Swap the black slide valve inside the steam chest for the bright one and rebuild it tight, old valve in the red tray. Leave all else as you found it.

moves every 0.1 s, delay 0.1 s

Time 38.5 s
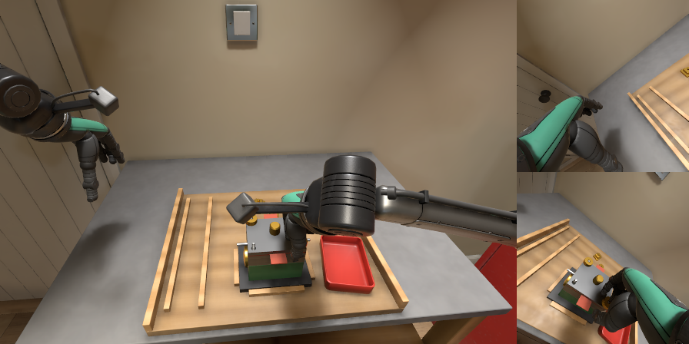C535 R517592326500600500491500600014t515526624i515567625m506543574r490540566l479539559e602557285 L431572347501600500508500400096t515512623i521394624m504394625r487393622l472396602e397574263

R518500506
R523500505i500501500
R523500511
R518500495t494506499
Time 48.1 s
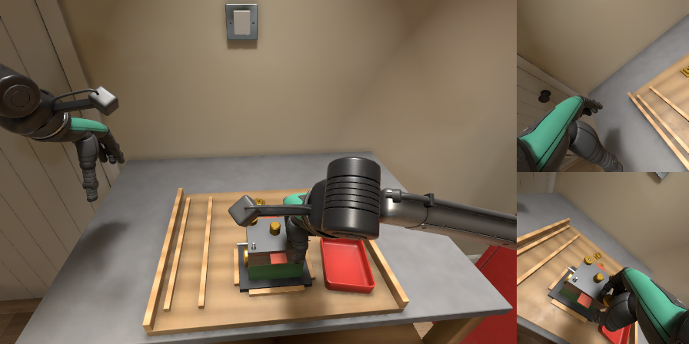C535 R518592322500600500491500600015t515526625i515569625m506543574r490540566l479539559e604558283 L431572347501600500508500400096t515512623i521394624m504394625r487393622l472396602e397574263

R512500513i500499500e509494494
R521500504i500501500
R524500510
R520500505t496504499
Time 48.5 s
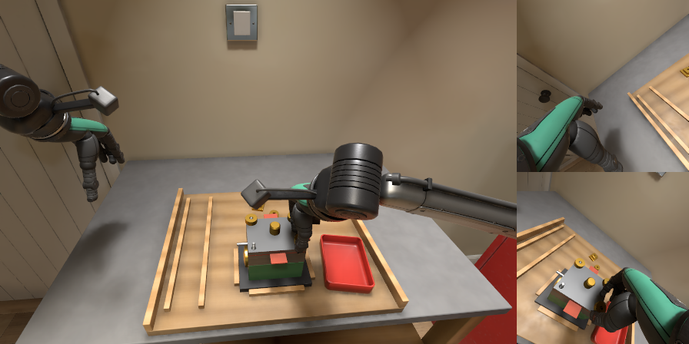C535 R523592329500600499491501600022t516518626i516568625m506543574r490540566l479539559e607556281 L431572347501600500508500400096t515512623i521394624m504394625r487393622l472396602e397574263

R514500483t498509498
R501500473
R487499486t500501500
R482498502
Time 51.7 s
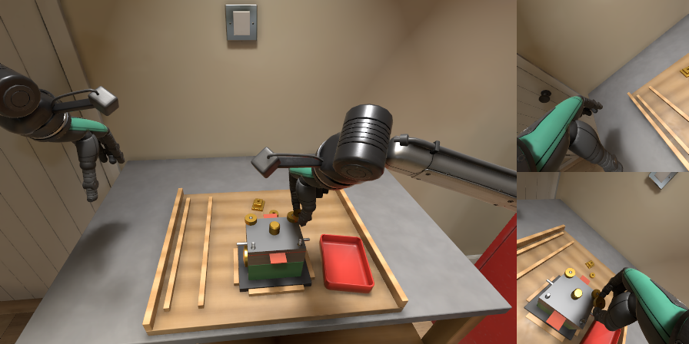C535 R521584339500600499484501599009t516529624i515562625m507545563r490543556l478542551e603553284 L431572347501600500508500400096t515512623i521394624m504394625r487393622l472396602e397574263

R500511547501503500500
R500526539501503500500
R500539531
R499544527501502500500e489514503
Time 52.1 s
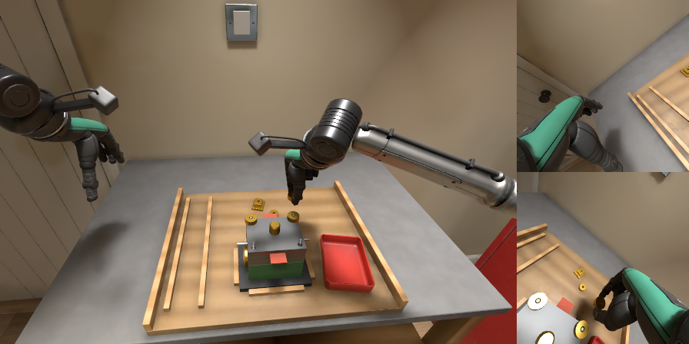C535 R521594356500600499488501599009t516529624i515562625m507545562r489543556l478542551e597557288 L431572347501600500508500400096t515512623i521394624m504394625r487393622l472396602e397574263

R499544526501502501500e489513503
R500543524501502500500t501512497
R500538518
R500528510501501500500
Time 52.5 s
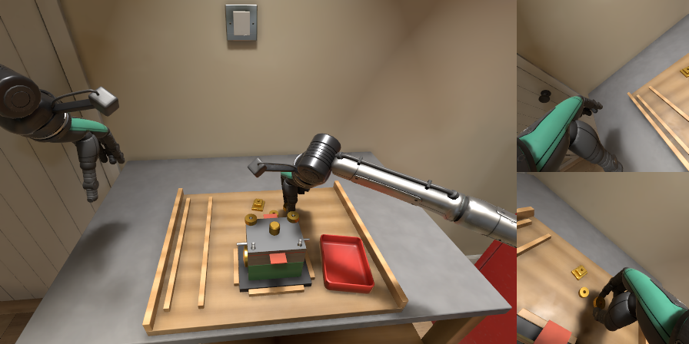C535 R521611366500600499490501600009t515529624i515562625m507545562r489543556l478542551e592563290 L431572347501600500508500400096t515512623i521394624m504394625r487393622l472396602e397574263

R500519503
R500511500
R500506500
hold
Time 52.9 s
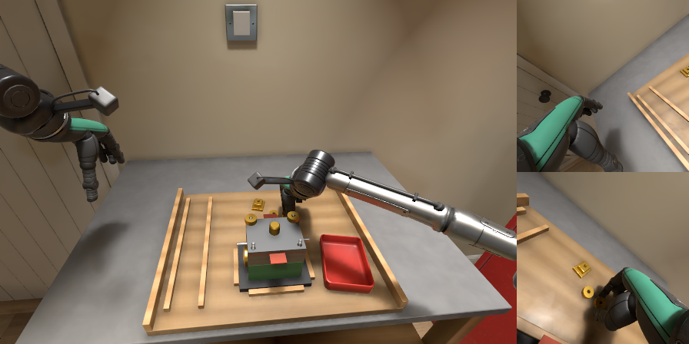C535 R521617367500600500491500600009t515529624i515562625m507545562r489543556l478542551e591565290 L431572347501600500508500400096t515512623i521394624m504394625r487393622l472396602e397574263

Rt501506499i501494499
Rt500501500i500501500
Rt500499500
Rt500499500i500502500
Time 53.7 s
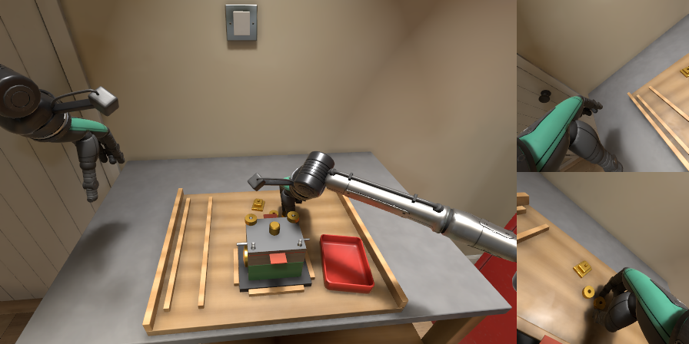C535 R521617367500600500491500600016t515524624i515567625m507545563r490543556l478542551e591565289 L431572347501600500508500400096t515512623i521394624m504394625r487393622l472396602e397574263

Rt501495500i500507500m500500506r500498507l501498506
Rt500499500i500505500m499500506r500500504l500499503
R500499500t500501500m499499505r500500503l500500503
R500498500t500502500i500501500m500499505r500499504l501499504
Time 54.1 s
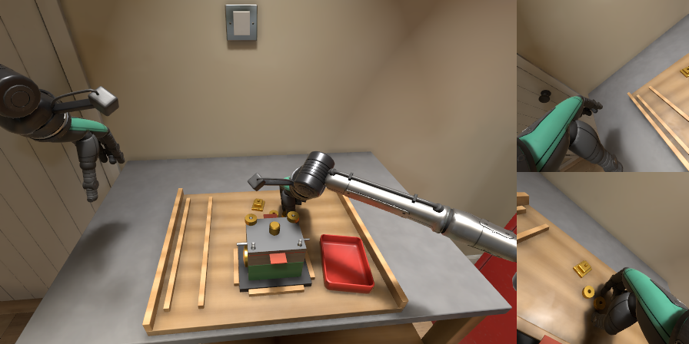C535 R521617367500600500491500600023t515521624i515574625m506544571r490541563l478540556e591565289 L431572347501600500508500400096t515512623i521394624m504394625r487393622l472396602e397574263

Rt500505500i500497500l501499503
Rt501509499i501491499m500500499r500499500l501500500
Rt499500500i500499500m500500501r500500501l501500500
Rt500497500i500500501m500500501l500500501
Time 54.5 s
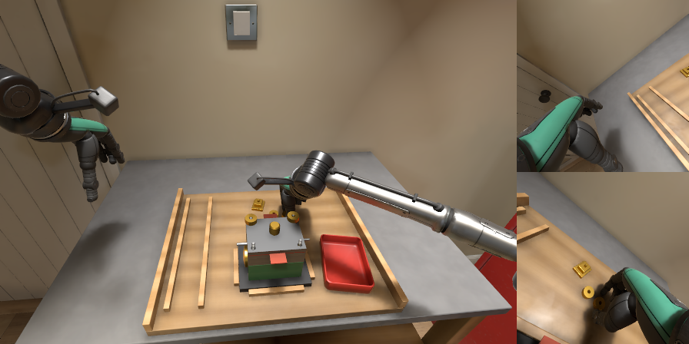C535 R521616367500600500491500600014t515527624i516569625m506543573r490540565l479539558e591565290 L431572347501600500508500400096t515512623i521394624m504394625r487393622l472396602e397574263

hold
R500494499t500498500
R500484499
R497474496t500501500i500496499
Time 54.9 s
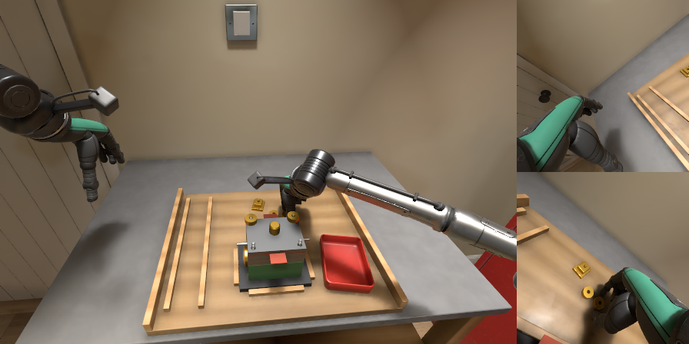C535 R521615367500600500491500600019t515523624i515571626m506543574r490540566l478539560e591565289 L431572347501600500508500400096t515512623i521394624m504394625r487393622l472396602e397574263

R493469491t500506499i500492498m500500499r500500499l501500499
R488464485t500502500i500497499m499500500l501500500e501486504
R484460479t500502500i500498500e500484505
R480459474t501505499i501495499m500500498r500500498l500500498
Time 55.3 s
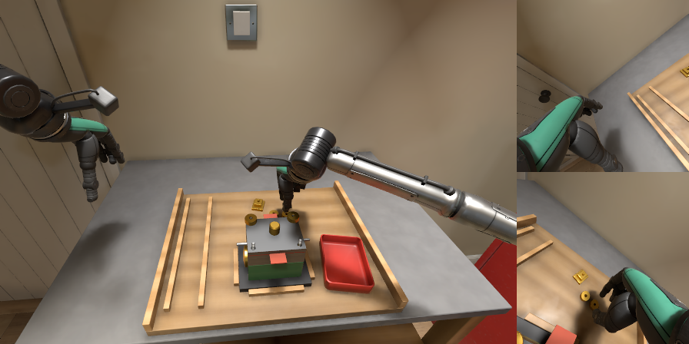C535 R518601363500600500491500600013t515526624i515566625m506543574r490540566l479539560e591561291 L431572347501600500508500400096t515512623i521394624m504394625r487393622l472396602e397574263

R477463470t500501500i500501500m501500500r500500501l500500499
R474470466t499499501i499503501m500500501r500500501l500500501
R471478462t499497501i499504501l500500501
R472486464
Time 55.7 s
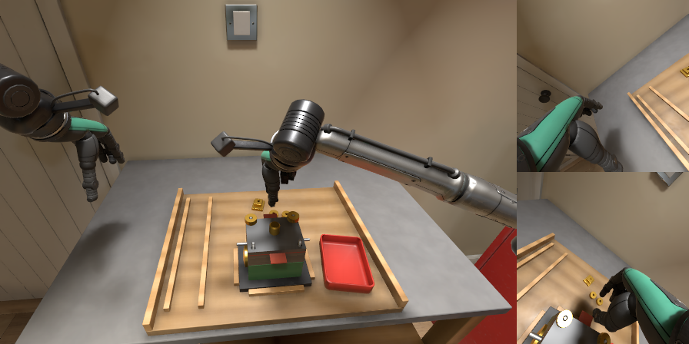C535 R506586348500600501491499600014t515526625i515567625m506543574r490540566l478539560e588556294 L431572347501600500508500400096t515512623i521394624m504394625r487393622l472396602e397574263

R476493470
R484498480e490497505
hold
R499500498
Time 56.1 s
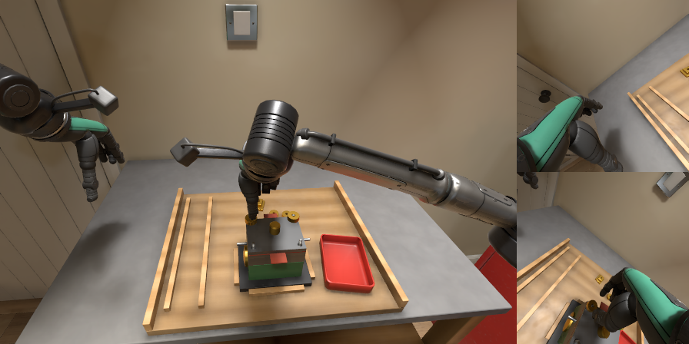C535 R499585339500600500491500600014t515526624i515568625m506543575r490540566l478539559e583555296 L431572347501600500508500400096t515512623i521394624m504394625r487393622l472396602e397574263

hold
hold
R500508500
R500516500
R501518500
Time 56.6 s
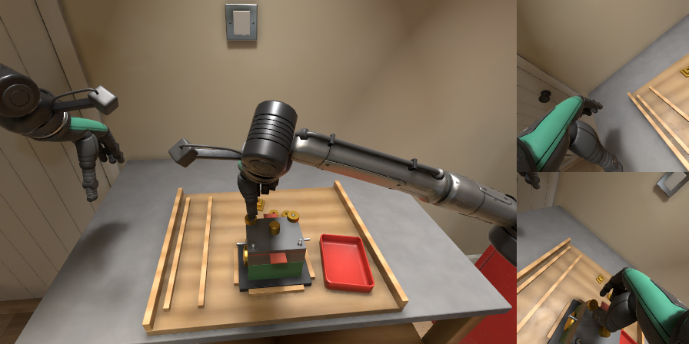C535 R499586339500600500491500600014t515526624i515568625m506543575r490540566l478539559e583555296 L431572347501600500508500400096t515512623i521394624m504394625r487393622l472396602e397574263

R501513499
R500506497
R499502493
R492500486
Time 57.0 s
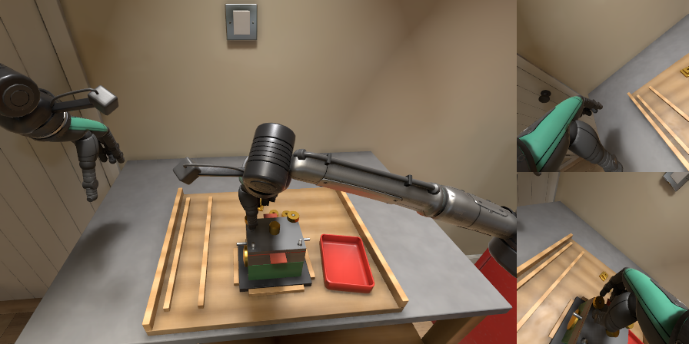C535 R499591338500600500491500600014t515526624i515568625m506543575r490540566l478539559e584558295 L431572347501600500508500400096t515512623i521394624m504394625r487393622l472396602e397574263

R486500484
R485500504
R491500526i500492499
R505499522i500496500
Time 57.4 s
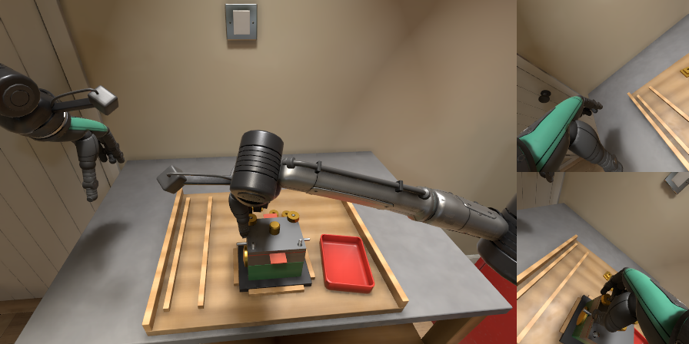C535 R495592338500600500491500600015t515526624i515569626m506543574r490540566l478539559e579558297 L431572347501600500508500400096t515512623i521394624m504394625r487393622l472396602e397574263

R518500505i500499500e516497495
R524500505
R523499511
R518499496t496506499
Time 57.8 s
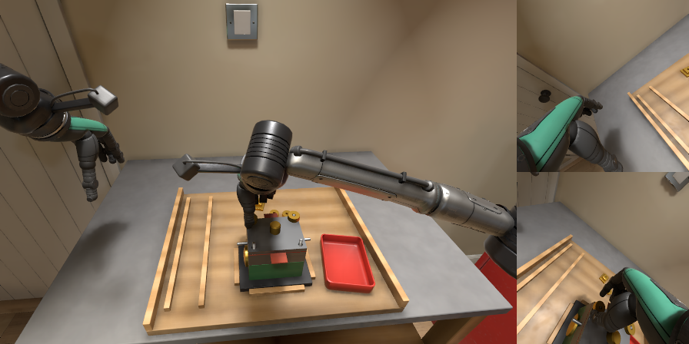C535 R500592341500600500491500600019t518521625i515567626m506543574r490540566l478539559e584558295 L431572347501600500508500400096t515512623i521394624m504394625r487393622l472396602e397574263

R509500475t498509499
R494500478t500503499
R482499493
R477499494t501499500
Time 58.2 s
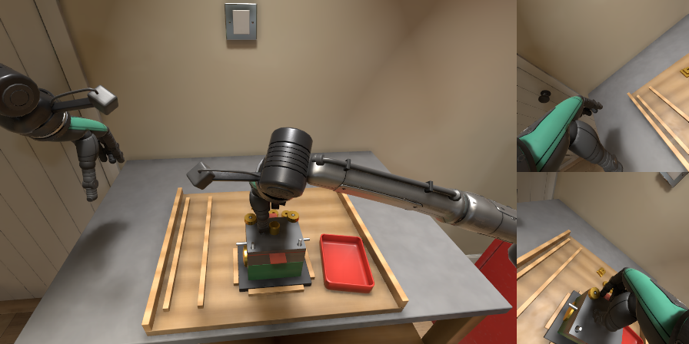C535 R502591336500600500491500600013t514527624i515568626m506543574r490540566l478539559e586559294 L431572347501600500508500400096t515512623i521394624m504394625r487393622l472396602e397574263

R477499489e482498507
R482500505e485496506
R491499525i501491498
R506500521i500497499
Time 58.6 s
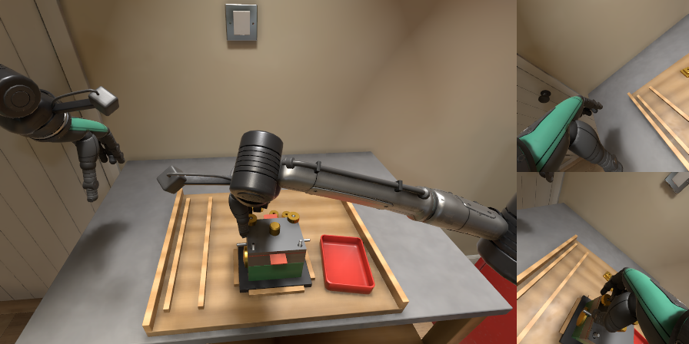C535 R495592338500600500491500600015t515526624i515569626m506543574r490540566l478539559e580558297 L431572347501600500508500400096t515512623i521394624m504394625r487393622l472396602e397574263

R518499506
R523500506i500501501
R523500511t496501500
R518500495t494505499
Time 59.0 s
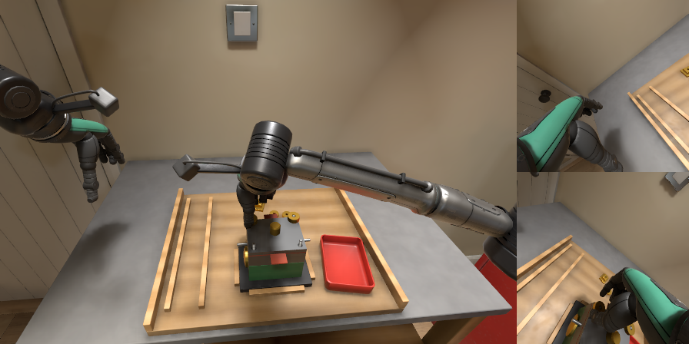C535 R500592342500600500490500600019t520521625i515567625m506543574r490540566l478539559e584558295 L431572347501600500508500400096t515512623i521394624m504394625r487393622l472396602e397574263

R510500475t496510499
R495500478t499504499
R482499494t501501500e486498508
R476500494t501499500
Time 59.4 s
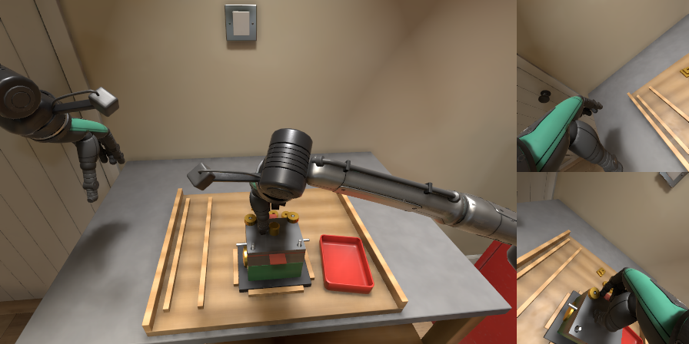C535 R502592337500600500491500600014t514527624i515569626m506543574r490540566l478539559e586559294 L431572347501600500508500400096t515512623i521394624m504394625r487393622l472396602e397574263

R477500488i500498499
R483500505i501494498
R492499526i500492498
R506499522i500497500
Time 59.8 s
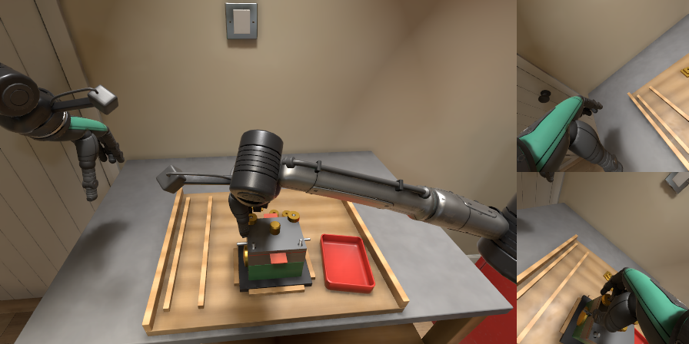C535 R495591338500600500491500600015t515526624i515569625m506543574r490540566l478539559e580558297 L431572347501600500508500400096t515512623i521394624m504394625r487393622l472396602e397574263

R518500505i500500501
R523500505
R523500511
R518500496t495505499e517497493
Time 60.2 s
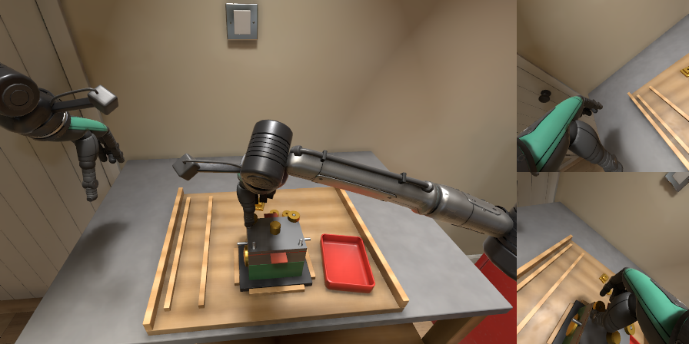C535 R501591342500600500491500600022t518519625i515568626m506543574r490540566l478539559e585558295 L431572347501600500508500400096t515512623i521394624m504394625r487393622l472396602e397574263

R509500475t497509499e515498493
R495500478t500504500
R482499493t501501500
R477499495t501499500
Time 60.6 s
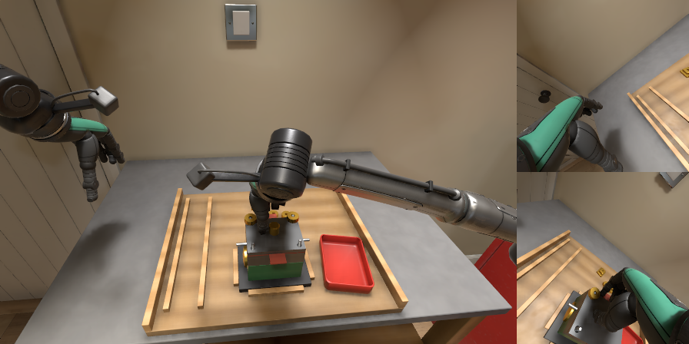C535 R502592337500600500491500600014t514527624i515569626m506543574r490540566l478539559e586558294 L431572347501600500508500400096t515512623i521394624m504394625r487393622l472396602e397574263

R477500489
R483500505i501493499
R489500526i500491498
R496499526i500497499
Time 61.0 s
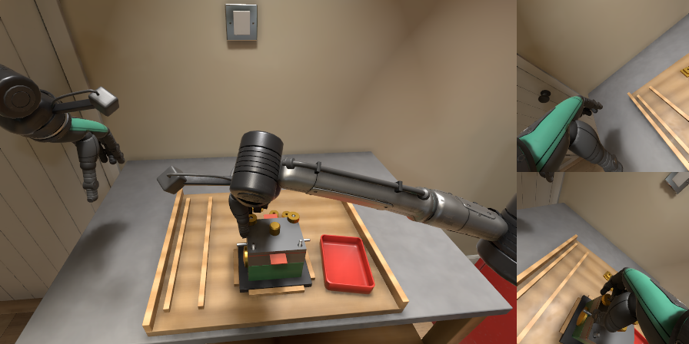C535 R495592338500600500491500600014t515526624i515568626m506543574r490540566l478539559e579559297 L431572347501600500508500400096t515512623i521394624m504394625r487393622l472396602e397574263

R499500512
Ri500501500
hold
hold
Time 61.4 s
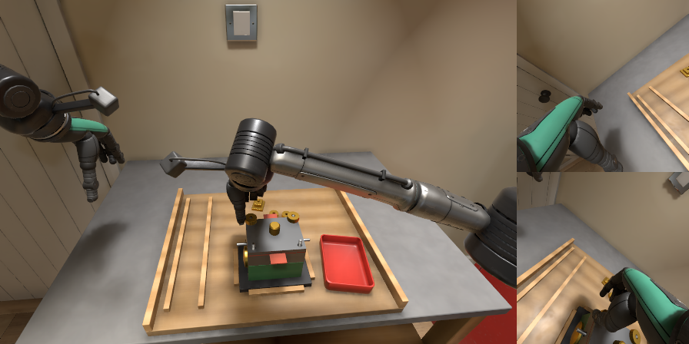C535 R494592343500600500491500600014t515526624i515567625m506543574r490540566l478539559e578558297 L431572347501600500508500400096t515512623i521394624m504394625r487393622l472396602e397574263

hold
R510500495
R520500493e520497494
R524500503
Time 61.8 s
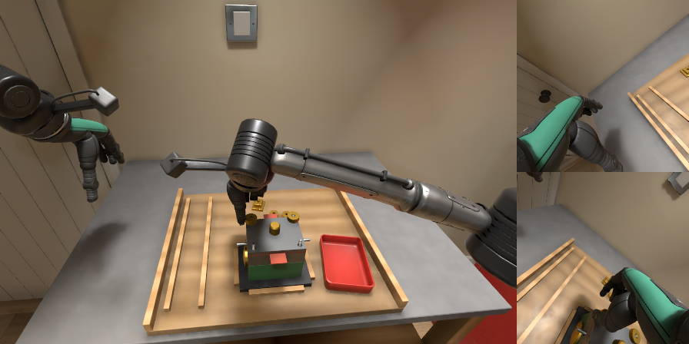C535 R496592341500600500491500600014t517526624i515567625m506543575r490540566l478539559e582558296 L431572347501600500508500400096t515512623i521394624m504394625r487393622l472396602e397574263

R523500512
R518500496t495505499
R510500475t497509499
R494500478
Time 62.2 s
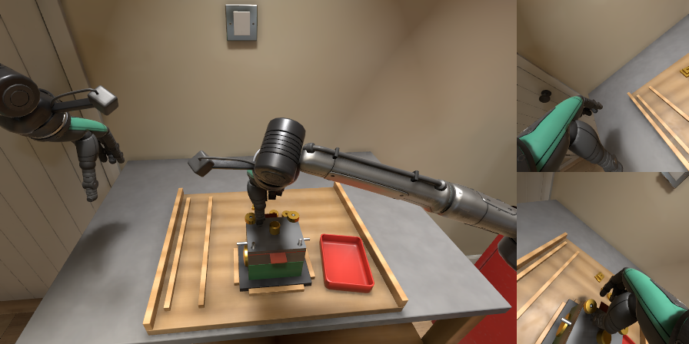C535 R504592340500600500491500600015t515525624i515567625m506543575r490540566l478539559e588558293 L431572347501600500508500400096t515512623i521394624m504394625r487393622l472396602e397574263

R482499494t501501500
R477499495t501499500
R477499488
R482500504i501494500e484496507
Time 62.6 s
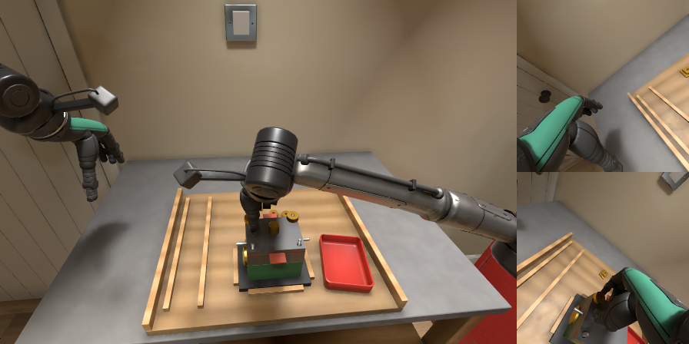C535 R499591336500600500491500600016t515527624i514573626m506543575r490540566l478539559e584559295 L431572347501600500508500400096t515512623i521394624m504394625r487393622l472396602e397574263

R491500525i501491499
R506499522i500497500
R518499506
R523500506i500501500
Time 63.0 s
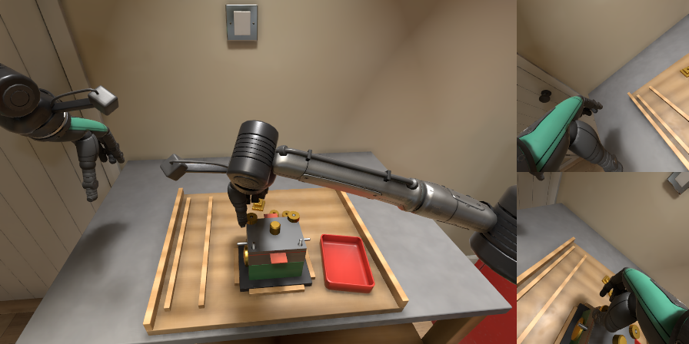C535 R496592341500600500491500600014t515526624i515567625m506543574r490540566l478539559e580558297 L431572347501600500508500400096t515512623i521394624m504394625r487393622l472396602e397574263

R523500512
R518500496t495505499
R509500475t497509499
R494500478t499504500
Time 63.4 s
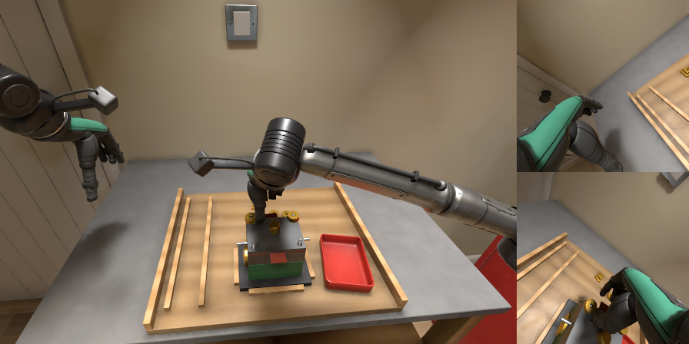C535 R504591342500600500491500600017t515523625i516568625m506543575r490540566l478539559e587558294 L431572347501600500508500400096t515512623i521394624m504394625r487393622l472396602e397574263

R482499494t501501500
R477499494t501499500e481498509
R477500488i500498500
R483500504i500494499
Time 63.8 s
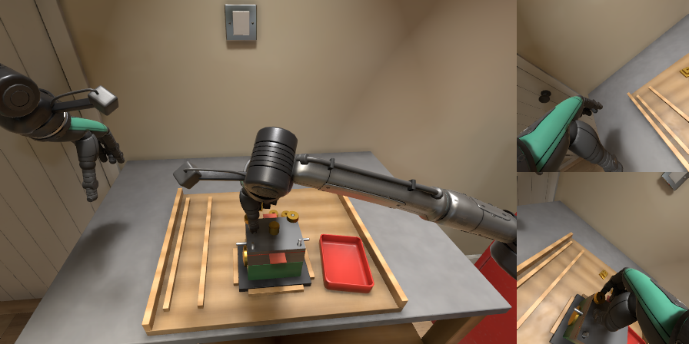C535 R498591335500600500491500600017t515526624i515574626m506543575r490540566l478539559e582558295 L431572347501600500508500400096t515512623i521394624m504394625r487393622l472396602e397574263

R491500525i500491499
R506499522i500497499
R518500506
R523500506i500501500
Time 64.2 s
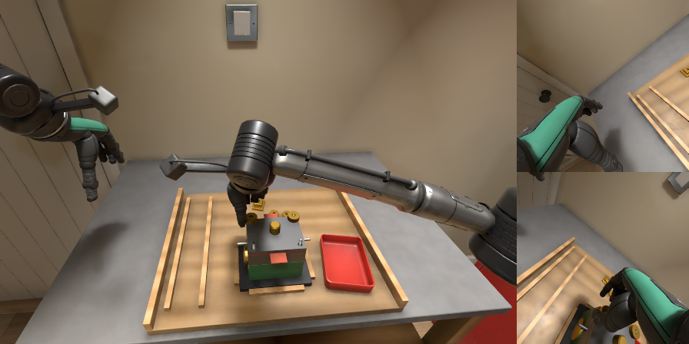C535 R497591341500600500491500600014t517525624i515567625m506543574r490540566l478539559e582558296 L431572347501600500508500400096t515512623i521394624m504394625r487393622l472396602e397574263

R523500511
R518500495t495506499e517497493
R510500475t496510499
R495500478t499504499
